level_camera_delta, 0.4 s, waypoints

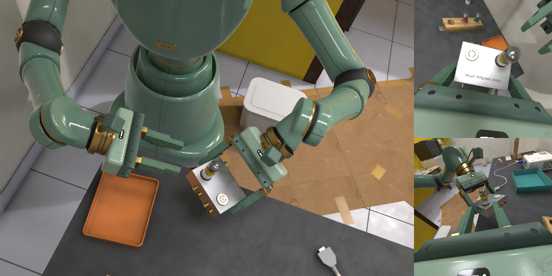R 29 694 366, 95 30 -9, -8 -2 -100, 42. L 126 765 350, -68 64 -35, -57 -18 80, 100. Camera 888, 11 85 51, 99 -13 0

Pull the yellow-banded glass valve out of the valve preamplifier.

R566518490 L500499500500500500490
